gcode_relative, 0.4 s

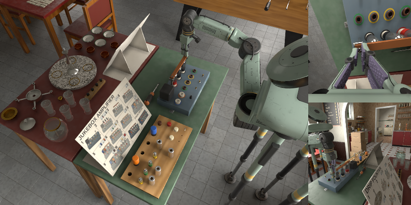R 690 -348 161, 0 0 -100, 14 99 0, 8. Base. Camera 303 780 1189, 29 -53 -79, -89 -46 -2

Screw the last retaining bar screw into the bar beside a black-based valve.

G91 G1 X-2.5 Y-4.1 Z0.0 A0.1 B-0.3 C-51.5 S5.3
